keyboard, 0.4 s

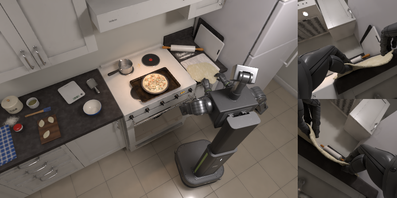R 645 1449 1287, -48 53 70, -25 -85 47, 4, tips 13 28 105, 18 44 106, 3 46 106, -10 46 103, -24 48 92. L 538 1435 1229, 3 48 88, 25 85 -47, 0, tips 12 -32 105, 18 -42 105, 3 -43 106, -11 -38 103, -24 -40 92. Base. Camera 1465, 0 82 58, 100 0 0

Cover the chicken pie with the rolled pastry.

R> d1 r2 x4 thumb 0 4 -1 index 0 -1 0 middle 0 -2 0 ring 0 -6 -1 little 0 -5 0
